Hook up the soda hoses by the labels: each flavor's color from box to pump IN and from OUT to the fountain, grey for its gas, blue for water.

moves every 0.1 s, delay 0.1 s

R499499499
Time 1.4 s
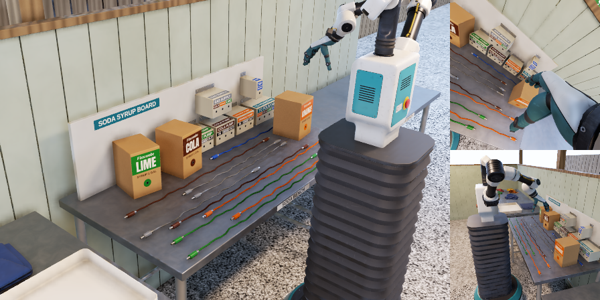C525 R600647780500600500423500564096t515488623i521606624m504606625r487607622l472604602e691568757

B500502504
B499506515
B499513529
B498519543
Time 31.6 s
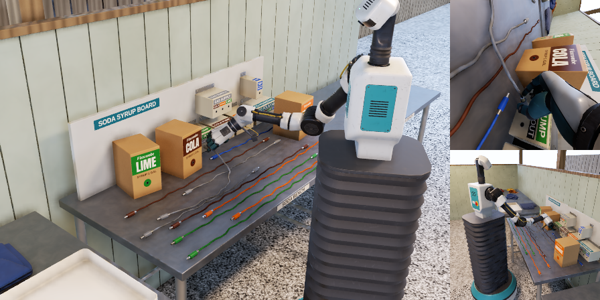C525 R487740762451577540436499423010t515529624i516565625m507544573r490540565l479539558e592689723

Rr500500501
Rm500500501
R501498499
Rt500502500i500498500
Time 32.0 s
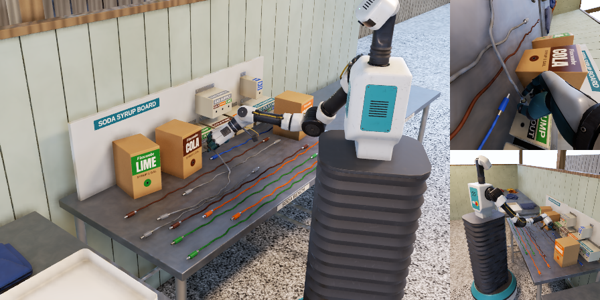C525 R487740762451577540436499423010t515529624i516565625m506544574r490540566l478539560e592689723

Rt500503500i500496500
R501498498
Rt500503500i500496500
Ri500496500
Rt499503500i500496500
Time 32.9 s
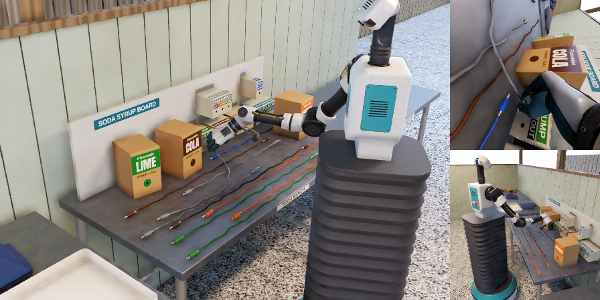C525 R487740761451577540436499423002t515534624i516557625m507544574r490540566l478539560e593689723

Rt501511496i502489495m500500497r500500497
Rt501511496i502488495m500500497r500500497l501500497
Ri502489496m500500497r500500497
Rm500500497r500500497l500500498
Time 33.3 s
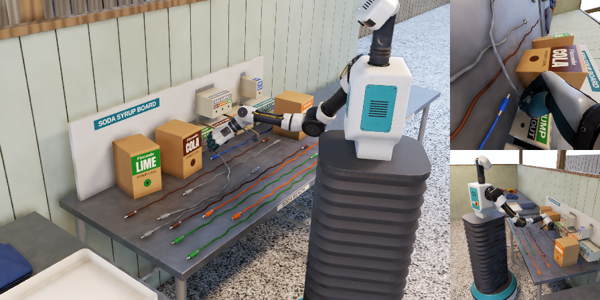C525 R487740762451577540436499423000t515537623i516555624m507544571r490540562l479539556e593689723

Rm500500497r500500497l500500498
Rm500500497l500500498
Rm500500497r500501497l500501498
Rm500500497l500501498
R501497499m500500497l500501498
R501495499r500501499
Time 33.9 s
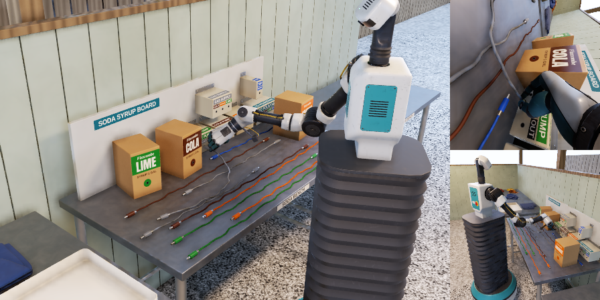C525 R487740762451577540436499423000t516537623i517555624m507544565r490541558l479540552e593689723

R500495500m500501498l500501499
R498496501r499501499
R497496502r499501499
R496496503
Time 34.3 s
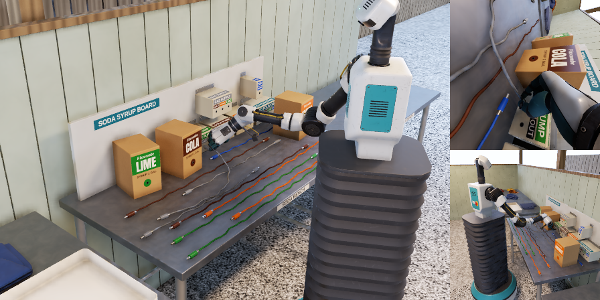C525 R487739762451578540436499423000t516537623i517555624m507545563r490542557l478541551e592689724

Rr500502499
Ri501489496
hold
hold
hold
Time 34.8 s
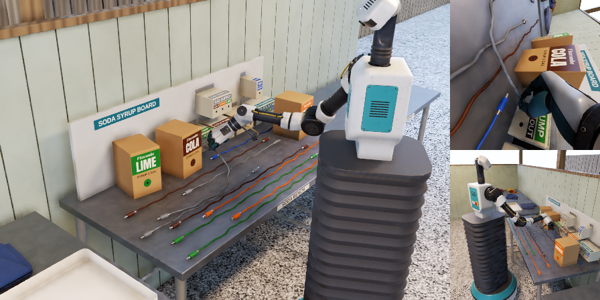C525 R486739762451578540436499423000t516536623i517555624m507545563r490543556l478542551e591688724

R495497502
R494497503
R493496504
R492496506
R491495507
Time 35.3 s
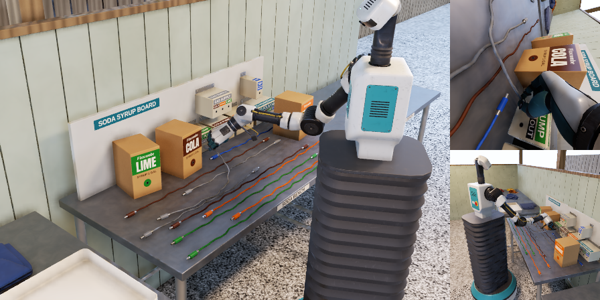C525 R486739762451578540436499423000t518536623i516555624m507545563r490543556l478542551e590688724

R491496507
Rt497509498i502491497
Rt496504499i501497499m500500501r500499501l500500501
Ri500497499m500499503r500499503l501499502
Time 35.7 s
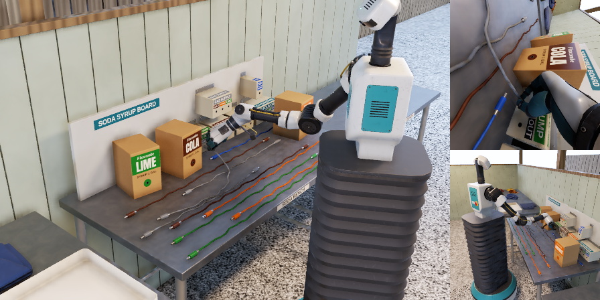C525 R485739763451578539436499423000t520536623i517554624m507545563r490543556l478542551e588687724

hold
R494497505m500499503r500499503l501499502
R493497506
R493497506
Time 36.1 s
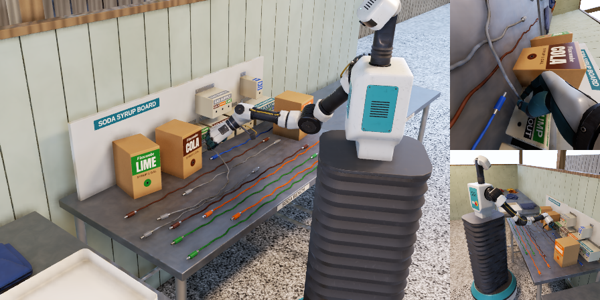C525 R484739763451578539436499423000t519536623i517554624m507544566r490542559l479540553e587686724

hold
Rm500500501l500500501
R494497505
hold
R495497504t497505499m500500501r500500501
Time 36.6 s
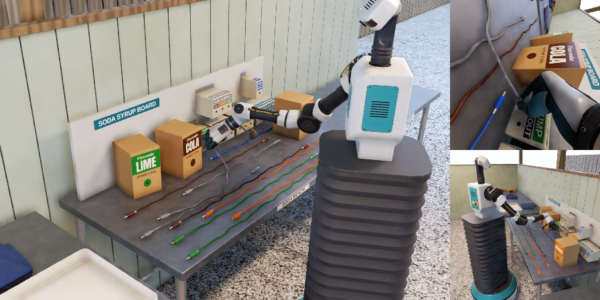C525 R484739763451578539436499423000t519536623i517554624m507544567r490541560l478540555e587686724

R499498501t497502500i499500500m500500502r500500502l501500501
R502499498t497497500i499506501r500498503l500500502
R502499498t497494501i499510501m500500502r500498504
R501498498t498493501i499510501m499500502l500500502
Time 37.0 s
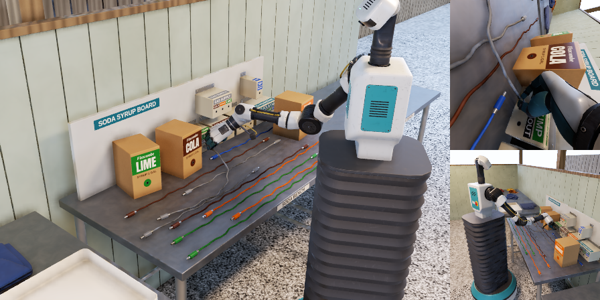C525 R484739763451577540436499423003t516533624i516559625m507544569r490540563l478540556e589687724

R503494497m499500502r500500502
R505489494m500500502r500501502l500500502
R508483492i499500500m500500502
R511478491m500500502
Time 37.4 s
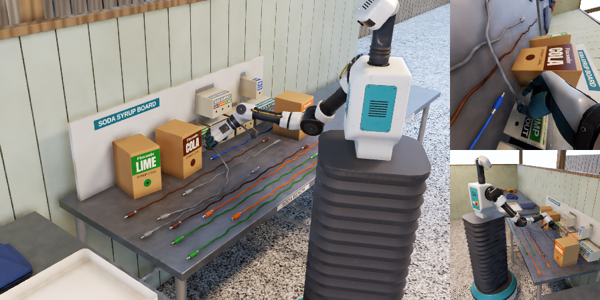C525 R486735762451577540436499423011t515529625i515565626m506544572r490540566l478540558e593689724

R517471487i500499500m500500502l501499501
R519467484
R514477487
hold
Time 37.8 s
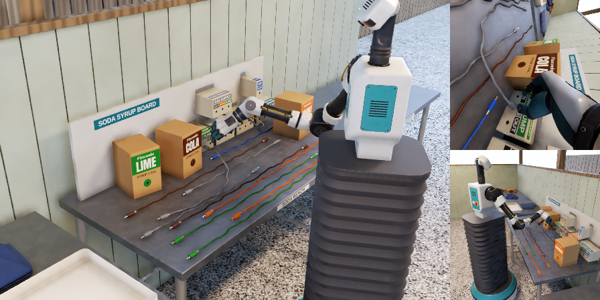C525 R493724757451577541436500423011t515528625i515565626m506544574r490540566l479539559e602692726

R500498499
hold
hold
hold
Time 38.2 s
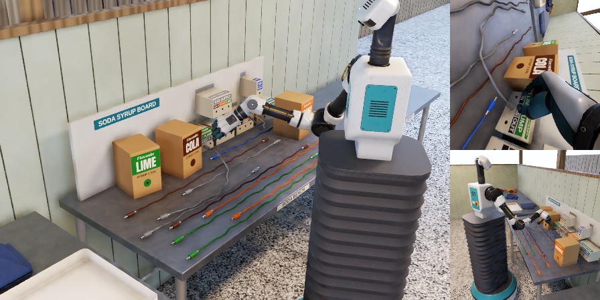C525 R492724757451577540436499423011t515528625i515565626m506544574r490540566l479539559e602692726

hold
R500498499
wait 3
B498499500
B492495500
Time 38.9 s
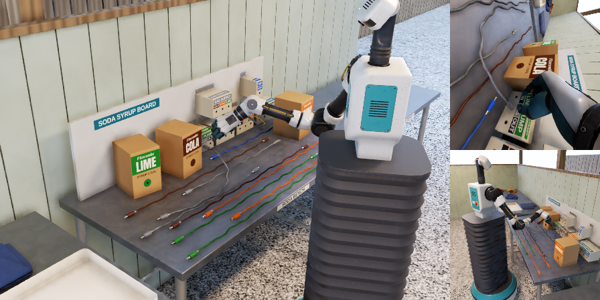C525 R492724757451577540436500423011t515528625i515565626m506544574r490540566l479539559e602691726

B483491500
B475486500
B468482500
B462479499
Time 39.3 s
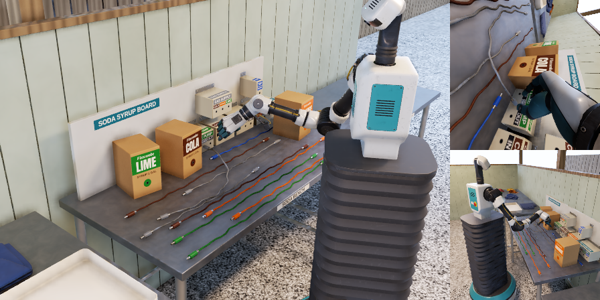C525 R503724760451577540436500423011t515528625i515565626m506544574r490540566l479539559e614691730

B459478499
B459478500
B460479500
B463480500
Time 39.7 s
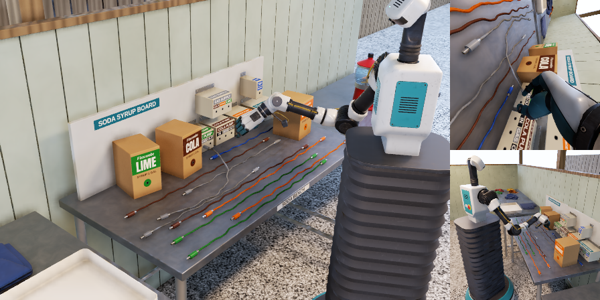C525 R523724767451577540436499423011t515528625i515565626m506544574r490540566l479539559e633691736

B469483499
B476487499
B484491500
hold
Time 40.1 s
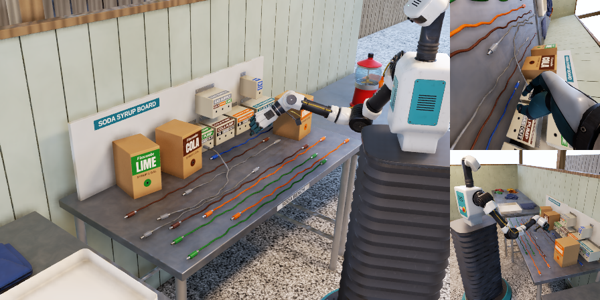C525 R536724771451577540436499423011t515528625i515565626m506544574r490540566l479539559e645692740

hold
hold
hold
hold
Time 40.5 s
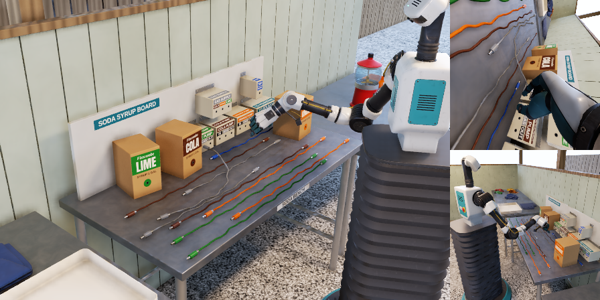C525 R534724771451577540436500423011t515528625i515565626m506544574r490540566l479539559e645692740

hold
hold
hold
hold
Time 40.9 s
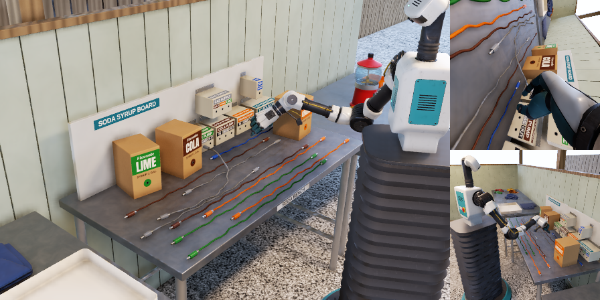C525 R535724771451577540436499423011t515528625i515565626m506544574r490540566l479539559e645691740

R515500506500508500500
R530501514501515500500
R538501517501518500500
R536499517501519501500
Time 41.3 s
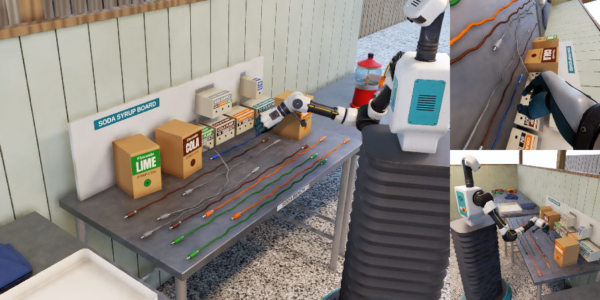C525 R545725777459577549423500436011t515528625i515565626m506544574r490540566l479539559e656693742

R535500517501519501500
R534501516501519500500
R534501516501519500500
R534501516501519500500
